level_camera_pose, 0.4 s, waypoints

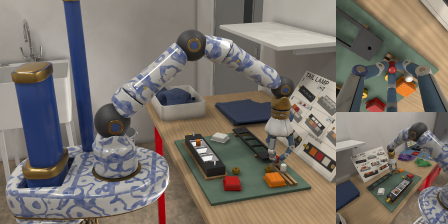R 358 616 1133, 0 100 0, 35 0 -94, 16, tips 0 -15 146, 14 8 146, -14 8 146. Base. Camera 676, -1 36 93, 100 3 0
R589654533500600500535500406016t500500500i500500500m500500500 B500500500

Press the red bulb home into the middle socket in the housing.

R579643537500600500535500406000t500521488i475486482m525486482
